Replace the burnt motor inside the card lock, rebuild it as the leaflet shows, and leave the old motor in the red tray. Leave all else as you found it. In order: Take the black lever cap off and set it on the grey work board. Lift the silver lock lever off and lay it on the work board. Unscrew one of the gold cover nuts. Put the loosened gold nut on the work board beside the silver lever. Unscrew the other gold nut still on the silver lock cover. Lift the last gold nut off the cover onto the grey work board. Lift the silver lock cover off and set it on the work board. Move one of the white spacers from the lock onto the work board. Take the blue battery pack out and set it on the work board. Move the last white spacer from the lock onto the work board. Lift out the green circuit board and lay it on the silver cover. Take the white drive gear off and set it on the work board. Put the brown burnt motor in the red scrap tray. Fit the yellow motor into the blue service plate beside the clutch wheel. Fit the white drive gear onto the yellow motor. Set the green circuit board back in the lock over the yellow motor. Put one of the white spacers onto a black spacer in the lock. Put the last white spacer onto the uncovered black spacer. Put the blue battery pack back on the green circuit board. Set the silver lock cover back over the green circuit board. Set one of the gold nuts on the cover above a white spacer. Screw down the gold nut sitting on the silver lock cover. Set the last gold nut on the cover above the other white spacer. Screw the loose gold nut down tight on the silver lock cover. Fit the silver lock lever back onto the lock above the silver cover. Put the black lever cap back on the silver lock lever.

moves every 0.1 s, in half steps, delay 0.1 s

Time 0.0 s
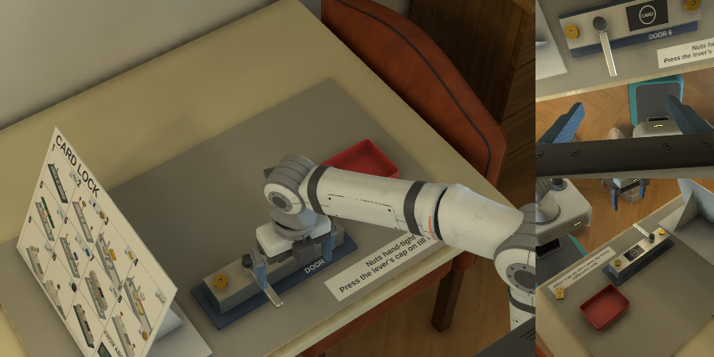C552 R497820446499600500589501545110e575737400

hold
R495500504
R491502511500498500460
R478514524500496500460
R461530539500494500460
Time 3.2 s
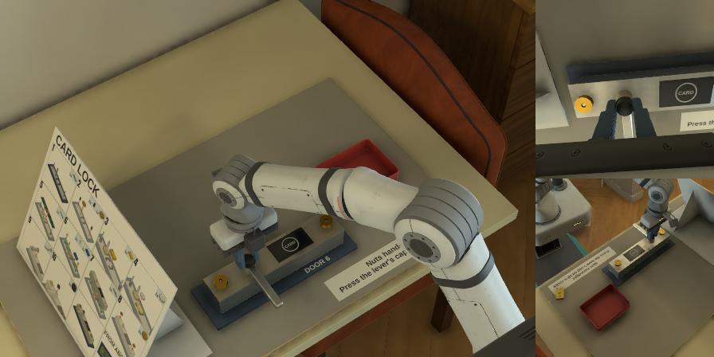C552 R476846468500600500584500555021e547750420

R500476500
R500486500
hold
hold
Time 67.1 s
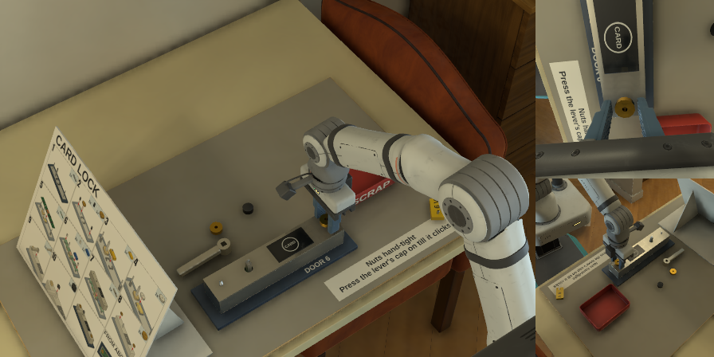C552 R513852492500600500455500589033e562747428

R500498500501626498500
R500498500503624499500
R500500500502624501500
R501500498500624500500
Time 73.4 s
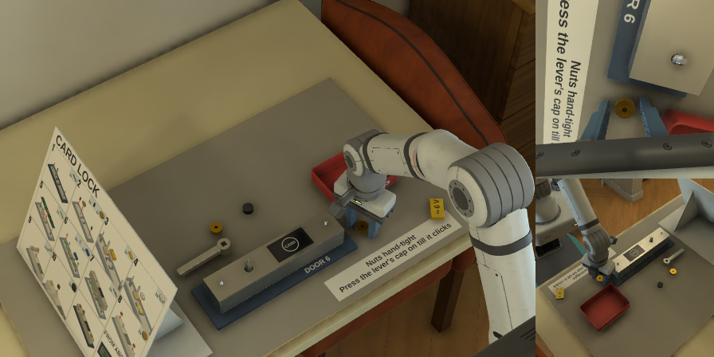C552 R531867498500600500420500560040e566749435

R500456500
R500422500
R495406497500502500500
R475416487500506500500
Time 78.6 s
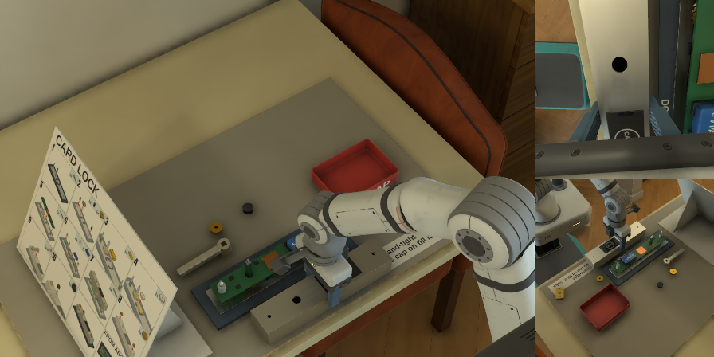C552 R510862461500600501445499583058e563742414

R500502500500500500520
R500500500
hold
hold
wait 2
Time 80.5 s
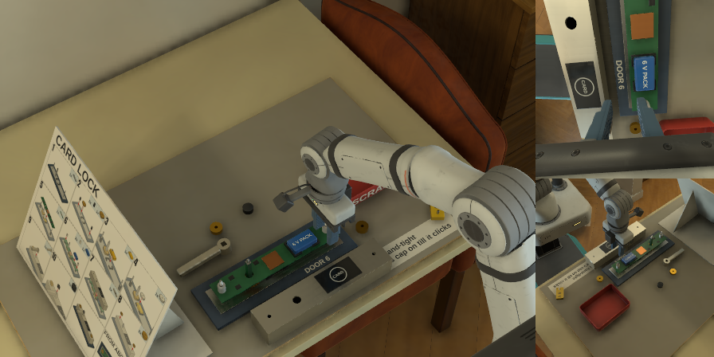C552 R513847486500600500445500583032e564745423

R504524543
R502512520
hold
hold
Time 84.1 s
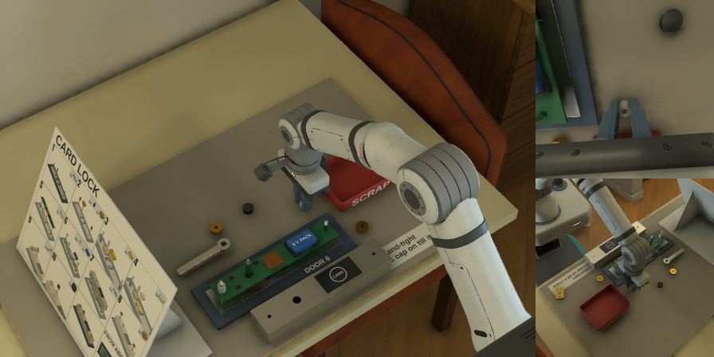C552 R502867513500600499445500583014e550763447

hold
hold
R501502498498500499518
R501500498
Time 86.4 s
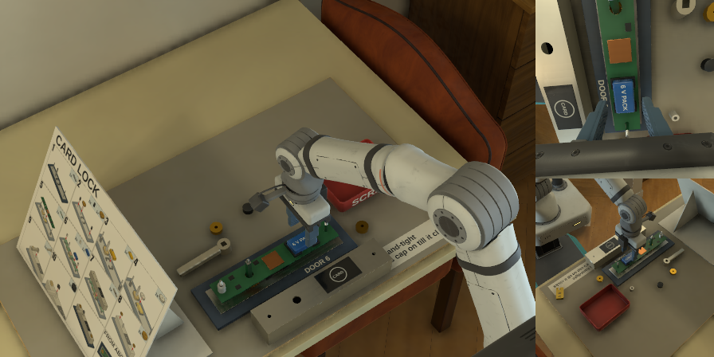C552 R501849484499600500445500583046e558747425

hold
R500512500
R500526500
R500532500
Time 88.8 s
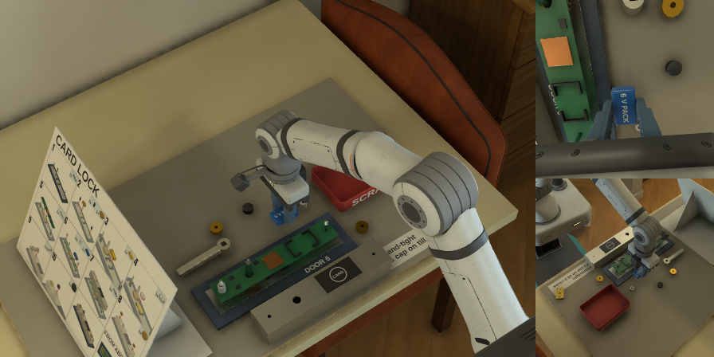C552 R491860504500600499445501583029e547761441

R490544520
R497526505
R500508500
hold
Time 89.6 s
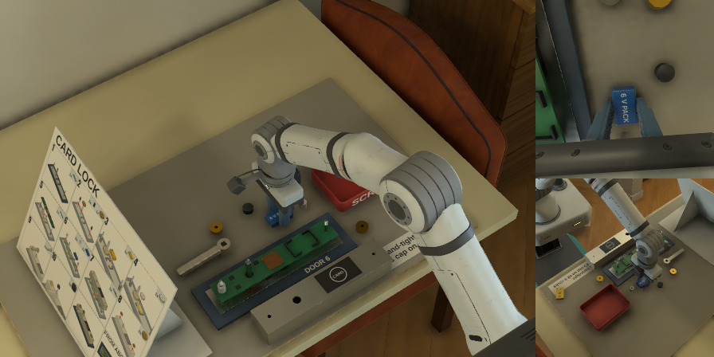C552 R490866506500600500445500583035e544764444

hold
hold
hold
R500498500
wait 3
R500480500
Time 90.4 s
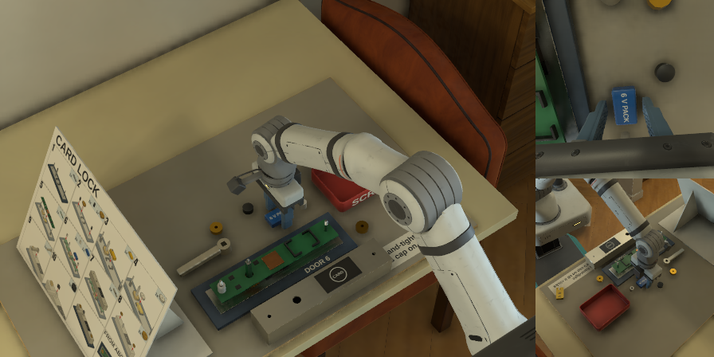C552 R490866506500600500445500583046e545764444

R498458496
R490438479
R477432457500500500486
R464438434
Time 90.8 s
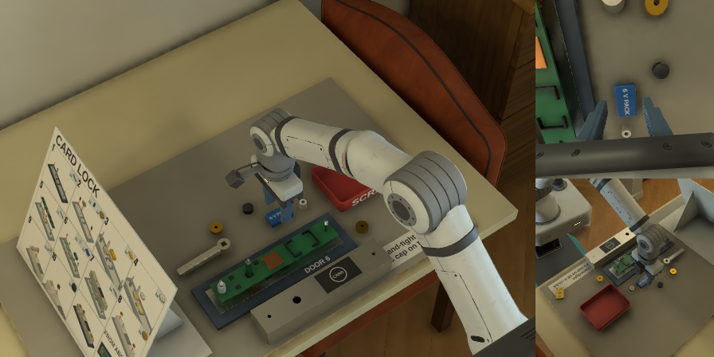C552 R489857504499600500445500583046e546760439

R453448418
R449456409
R448460406
R448470406
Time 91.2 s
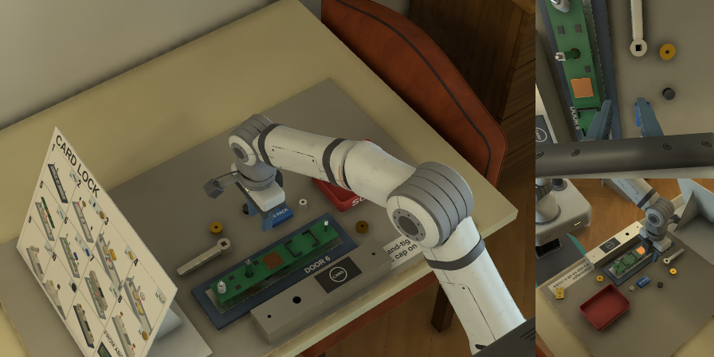C552 R480847489500600500445500583032e546755431

R446484406500500500500
R448510410
R453532418
R464540437
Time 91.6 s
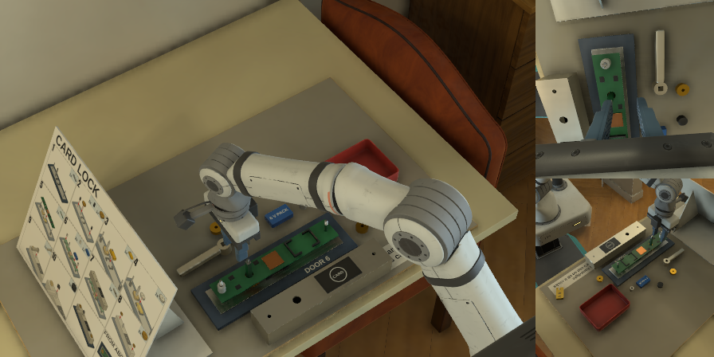C552 R468845467500600500445500584032e541753420

R476532456
R490518479
R495506492
hold
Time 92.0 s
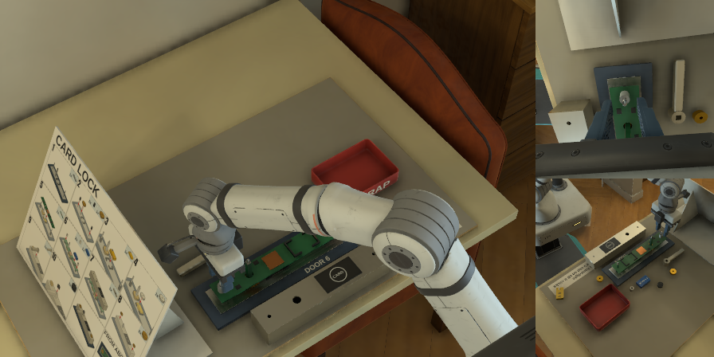C552 R464850459500600500445500583032e539754419

hold
R500512500
R500526500
R500532500
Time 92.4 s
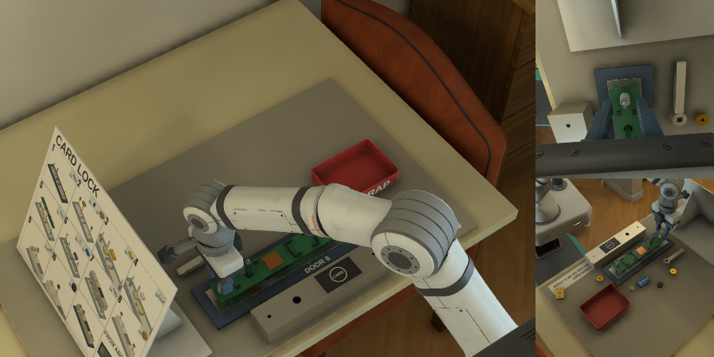C552 R464852459500600500445500584032e539755419

R500528500500500500477
R500518500
R500510500
hold
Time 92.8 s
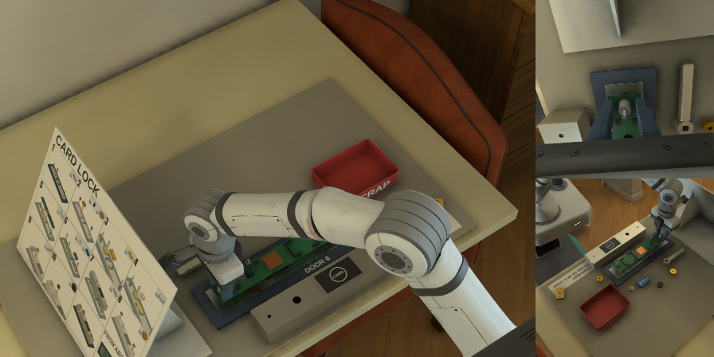C552 R464857459500600500445500584020e537756420

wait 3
R500500500500500500495
hold
hold
R500490500
R500478500
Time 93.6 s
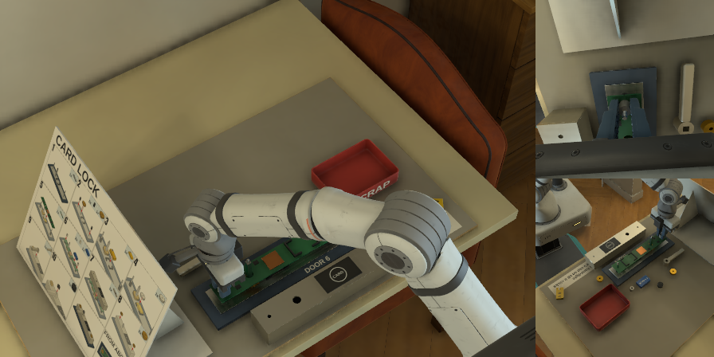C552 R464857459500600500445500584014e537756420

R500458500
R500446500
R501436498
R504440493
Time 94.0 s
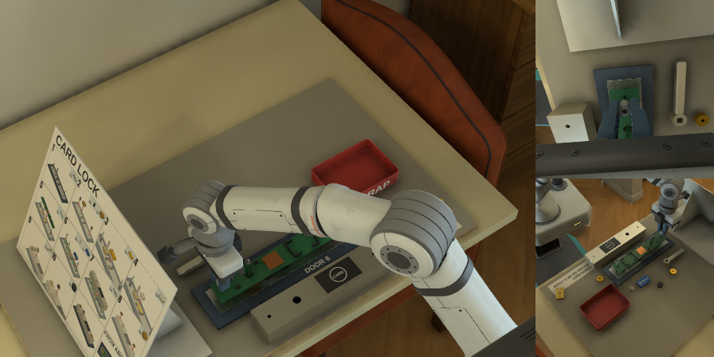C552 R464848459500600500445500584014e540753418

R509470478
R516506460
R524542444
R528562437
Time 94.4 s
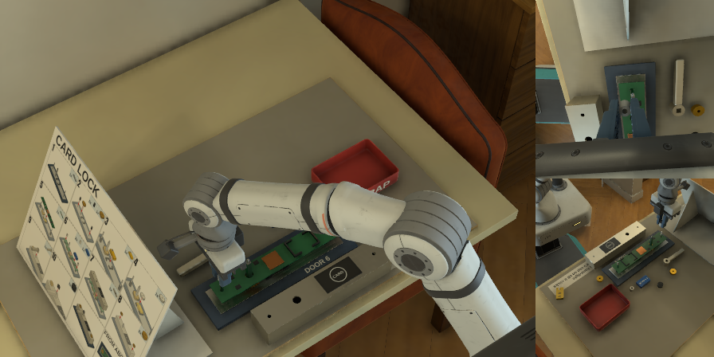C552 R465844455500600500445500584014e543751415

R530574434
R526574436
R521568452
R513560468
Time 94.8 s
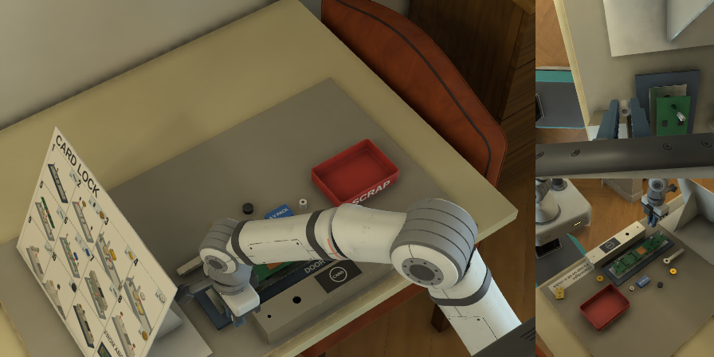C552 R471858442500600500445500584014e544749411

R507542485
R503522495
R500508500
hold
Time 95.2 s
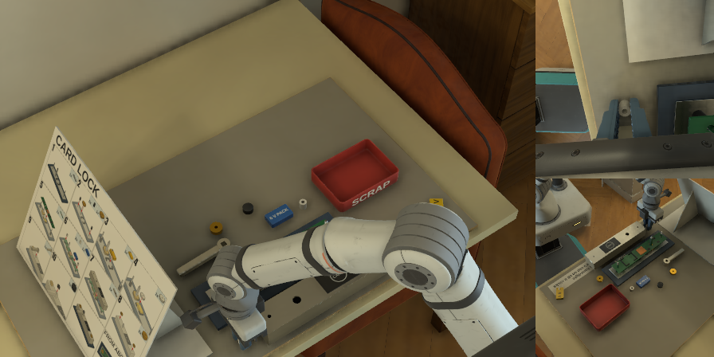C552 R473867437500600500445500584014e541751410

hold
R500502500500500500518
R500500500
hold
hold
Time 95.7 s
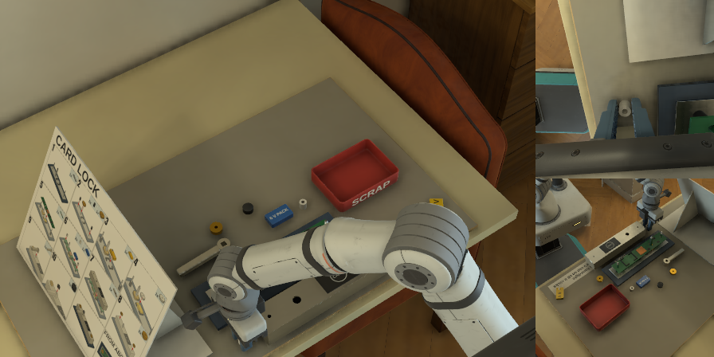C552 R473867437499600500445500584023e541751410

hold
hold
hold
R500482500
R501464503
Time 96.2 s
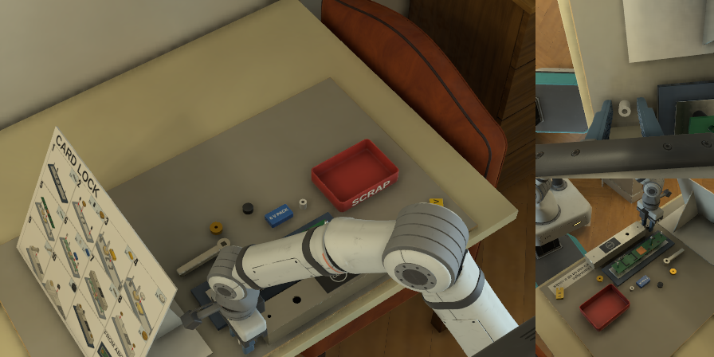C552 R473866438500600500445500584032e542750410

R505440510
R509426523500500500532
R518426542
R525434561
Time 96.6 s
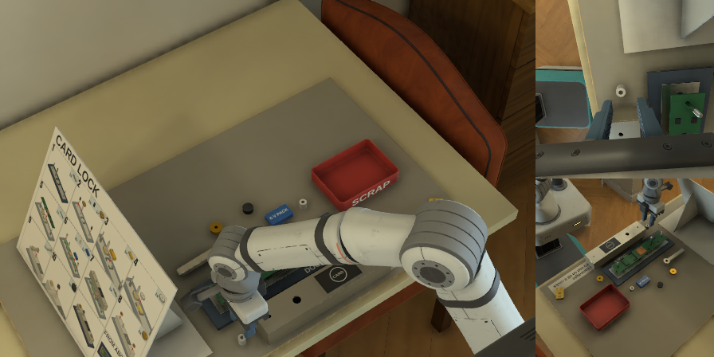C552 R475852442499600500445500584037e549747409

R531446574
R534456581
R536478585
R535500586
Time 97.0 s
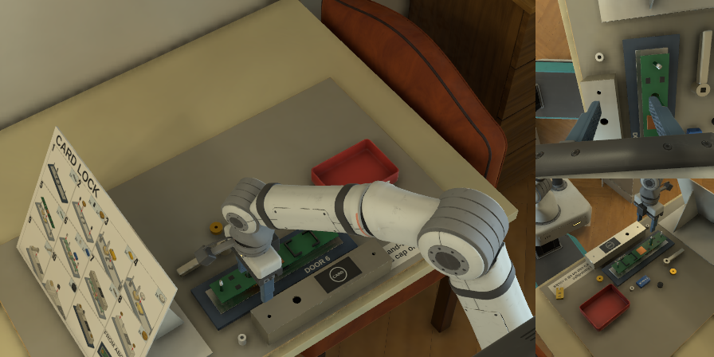C552 R481843456499600500445500584064e553745412

R534526581
R531540574
R524540555
R514530537
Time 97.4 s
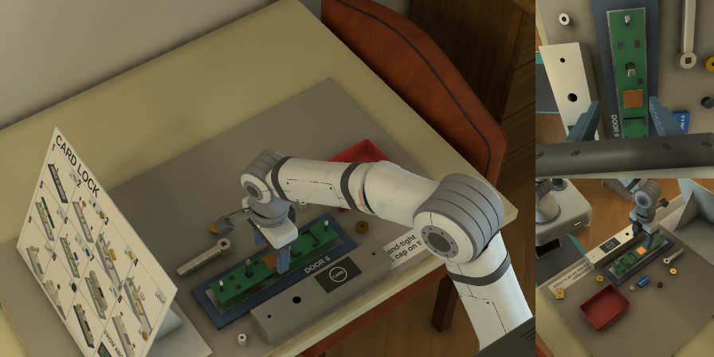C552 R488850474499600500445500584064e552748422

R508514517
hold
hold
hold
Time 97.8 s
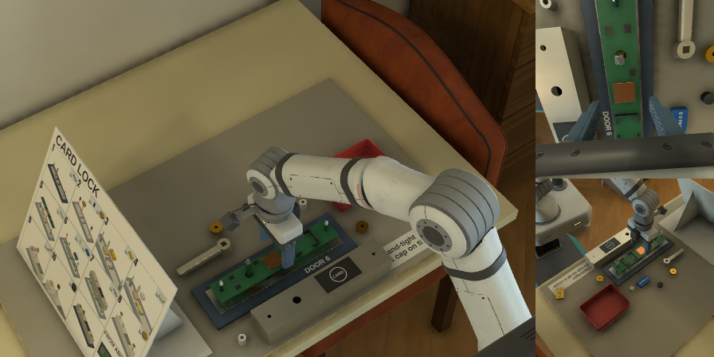C552 R489852476499600500445500584064e552749423

R498514499
R498526499
R498532499
R497528501
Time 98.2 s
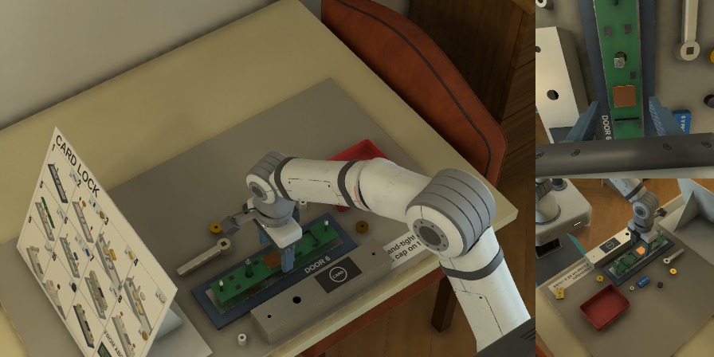C552 R489856476500600500445500584064e551750424

R500520500
R500510500
hold
hold
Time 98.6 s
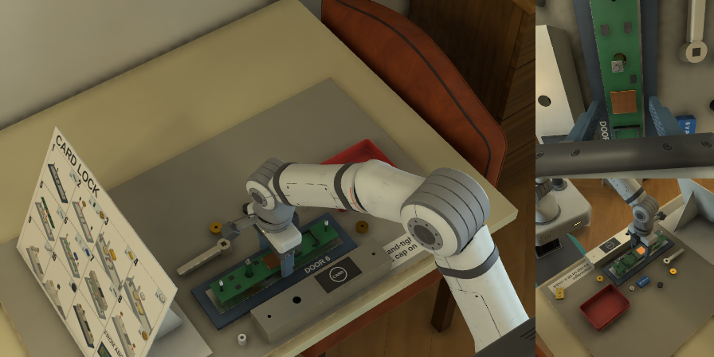C552 R489859476500600500445500584064e549751425

R500500500500500500474
hold
hold
hold
hold
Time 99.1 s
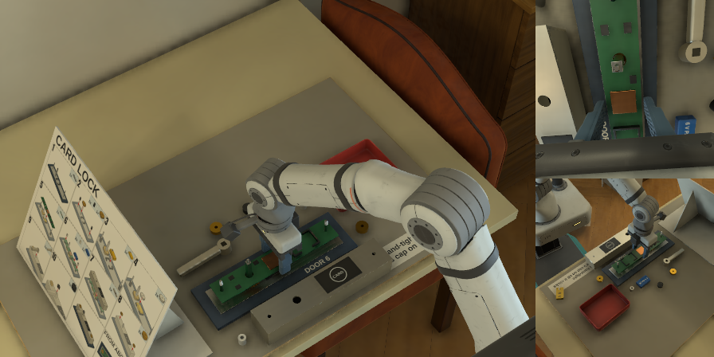C552 R489859476500600500445500584046e549751425

hold
hold
R500500500500500500492
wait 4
R500488500
R500474500
R500454500
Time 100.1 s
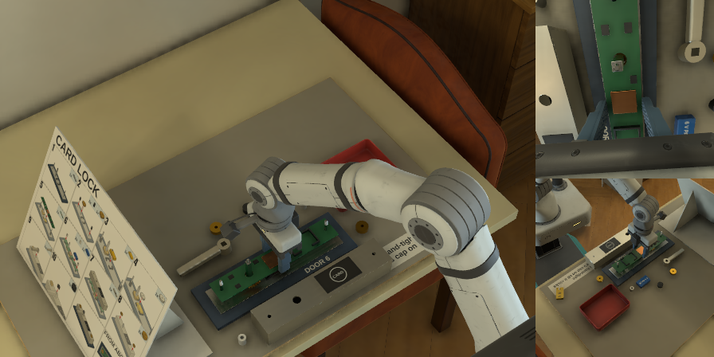C552 R489857476500600500445500584045e550751425

R500440500
R501428498
R504428498
R521446492
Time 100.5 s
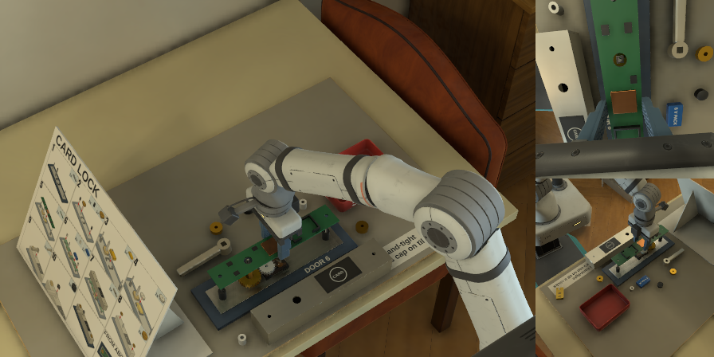C552 R489845476499600500445499584045e553748422

R546472484
R573502475
R589526469
R595540466
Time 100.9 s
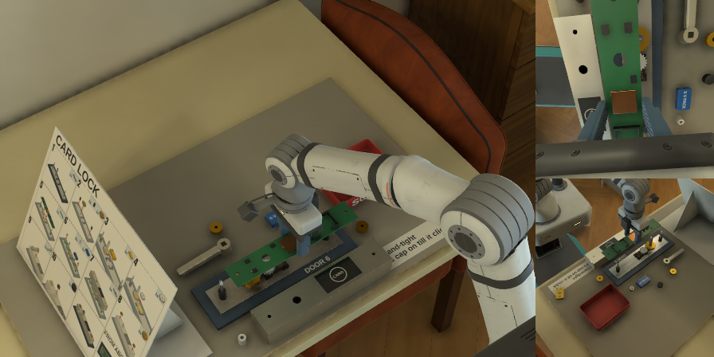C552 R502842471499600500445499584045e564742415

R591544468
R570552476
R544558483
R519546493
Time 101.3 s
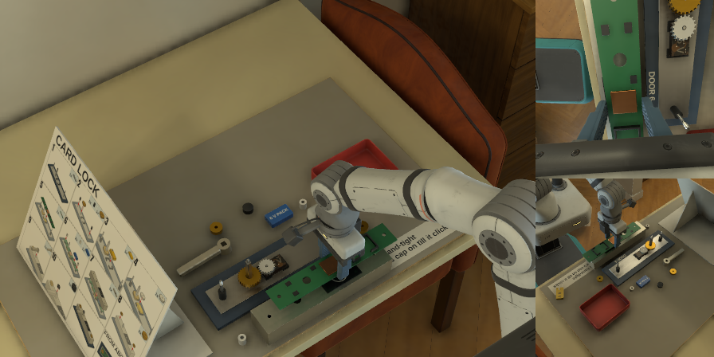C552 R517853466499600500445499584045e570740412

R507526497
R500510500
hold
R500504500
hold
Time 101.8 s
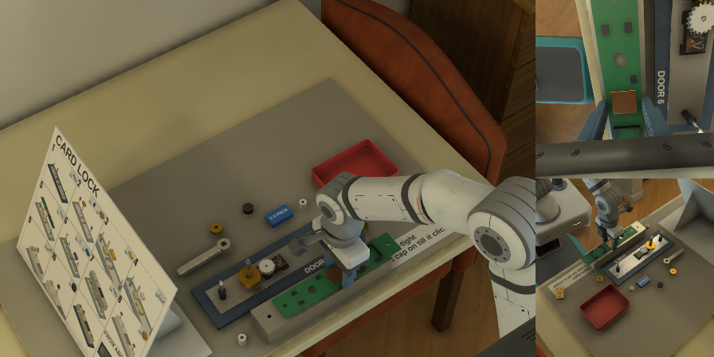C552 R518856466500600500445500584045e569740413

R500504500500500500519
R500502500
R500500500
hold
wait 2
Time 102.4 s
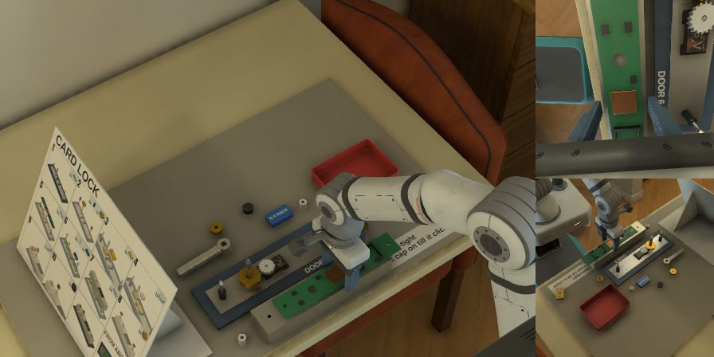C552 R518856466500600500445500584064e569740413

hold
R500498500
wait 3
R500482500
R494464501
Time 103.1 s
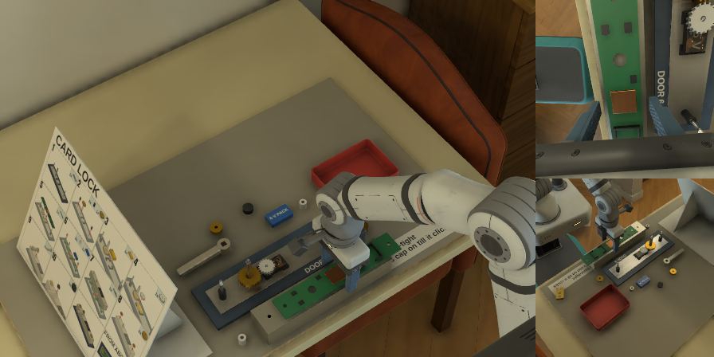C552 R518855466500600500445500584064e570740412

R473458505
R449468510500500500484
R420490518
R403512522
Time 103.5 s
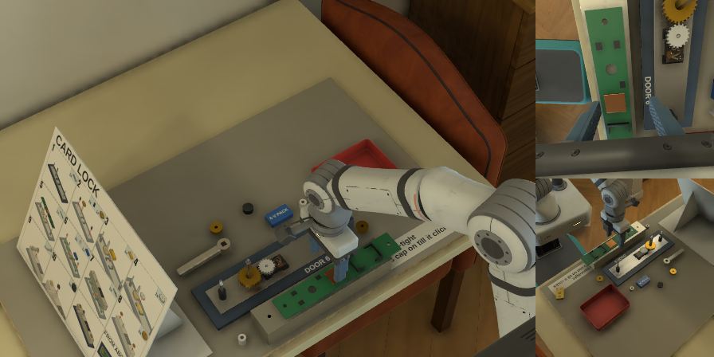C552 R511848467500600500445499584062e569740412

R392524524
R398524523500500500500
R420518518
R445512512
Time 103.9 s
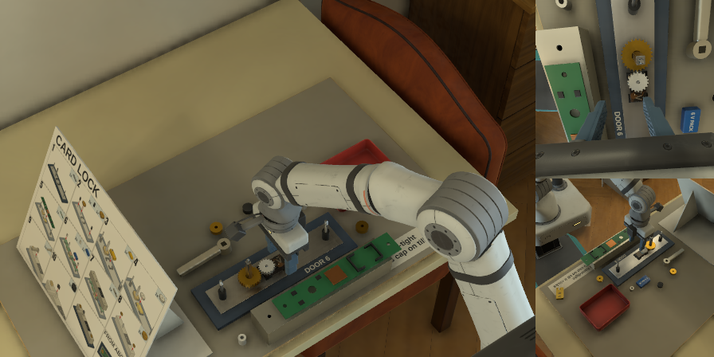C552 R489853472500600500445500584048e554747420

R472506506
R490502501
hold
hold
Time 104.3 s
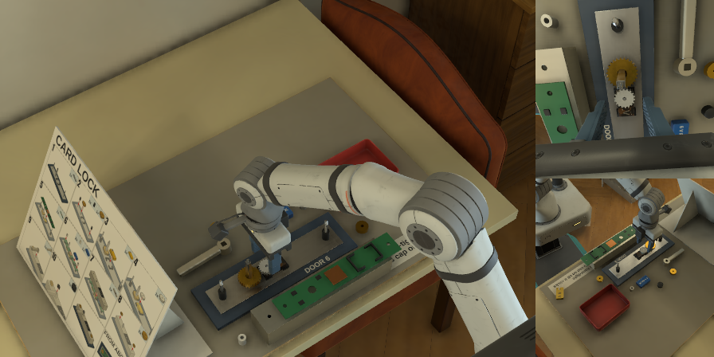C552 R484854473500600500445500584048e549750423

R500512500
R500526500
R500532500
R500528500
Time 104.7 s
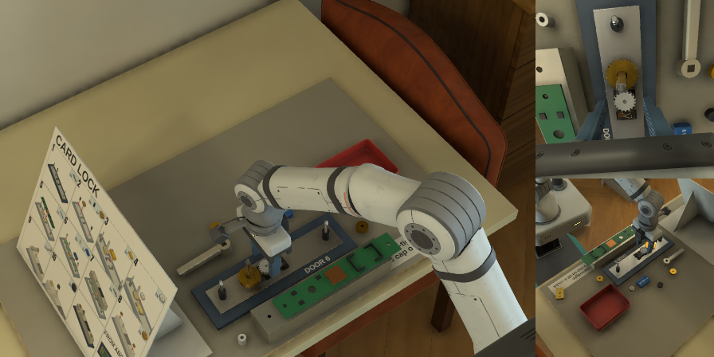C552 R484857473500600500445500584048e548751424

R501518498
R500510500
hold
hold
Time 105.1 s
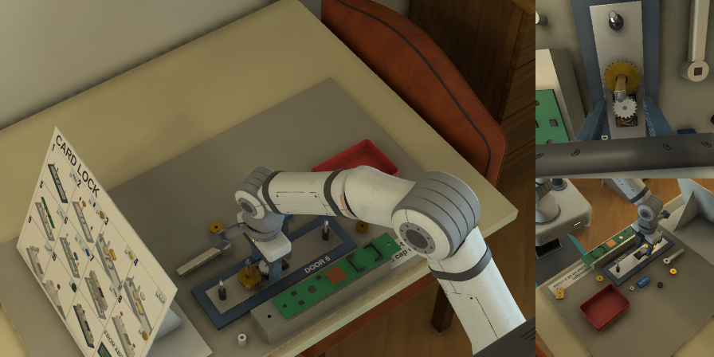C552 R484861473500600500445500584048e546752425

R500500500500500500476
hold
hold
hold
hold
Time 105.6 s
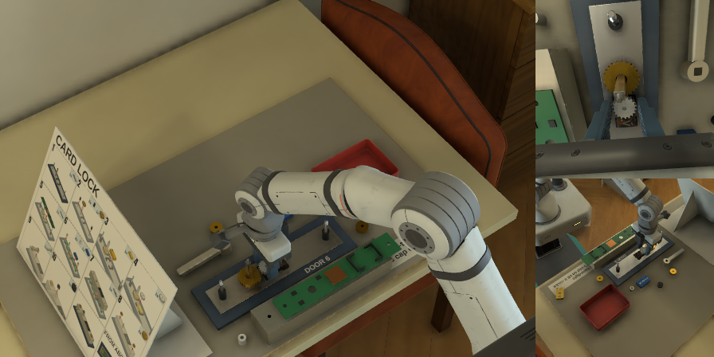C552 R484861473500600500445500584031e546752425

hold
R500500500500500500493
R500500500500500500504
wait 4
R501486498
R500472500
R497454505
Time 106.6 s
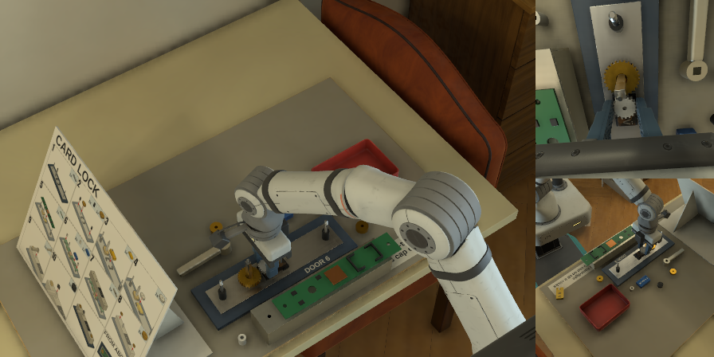C552 R484858473500600500445500584030e547752424

R493450515
R483472539
R472508563
R461538580
